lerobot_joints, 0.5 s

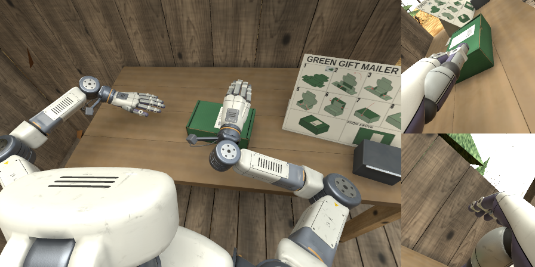R joints 63 31 -67 131 161 93 -111, 566 -73 1031, 85 -2 -53, 53 -2 85, 96, tips 15 -12 123, 21 106 124, 4 106 126, -13 107 121, -27 102 104. L joints 86 68 -87 85 140 -67 -73, 547 298 901, 6 -30 -95, -20 93 -31, 28, tips 55 -104 74, 26 -141 101, 5 -153 102, -17 -145 98, -40 -123 85. Torso joints 565. Base. Camera 62 -140 1533, 56 23 -80, 25 -96 -10
{"right_j1.pos": 63.0, "right_j2.pos": 30.5, "right_j3.pos": -67.0, "right_j4.pos": 130.9, "right_j5.pos": 160.6, "right_j6.pos": 92.9, "right_j7.pos": -111.3, "right_grip.pos": 100, "right_thumb_x.pos": 15.1, "right_thumb_y.pos": -11.7, "right_thumb_z.pos": 123.1, "right_index_x.pos": 21.2, "right_index_y.pos": 105.6, "right_index_z.pos": 124.2, "right_middle_x.pos": 3.8, "right_middle_y.pos": 106.1, "right_middle_z.pos": 125.5, "right_ring_x.pos": -12.7, "right_ring_y.pos": 106.6, "right_ring_z.pos": 121.4, "right_little_x.pos": -27.3, "right_little_y.pos": 101.9, "right_little_z.pos": 103.6, "left_j1.pos": 86.1, "left_j2.pos": 67.7, "left_j3.pos": -86.6, "left_j4.pos": 84.8, "left_j5.pos": 139.9, "left_j6.pos": -66.5, "left_j7.pos": -72.5, "left_grip.pos": 29, "left_thumb_x.pos": 55.4, "left_thumb_y.pos": -103.7, "left_thumb_z.pos": 74.3, "left_index_x.pos": 26.2, "left_index_y.pos": -140.6, "left_index_z.pos": 100.7, "left_middle_x.pos": 4.6, "left_middle_y.pos": -153.1, "left_middle_z.pos": 102.2, "left_ring_x.pos": -17.4, "left_ring_y.pos": -144.9, "left_ring_z.pos": 97.7, "left_little_x.pos": -39.6, "left_little_y.pos": -122.9, "left_little_z.pos": 85.1, "t1.pos": 565.2, "forward.pos": 0.0, "left.pos": 0.0, "turn_left.pos": 0.0}

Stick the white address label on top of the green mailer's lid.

{"done": true}
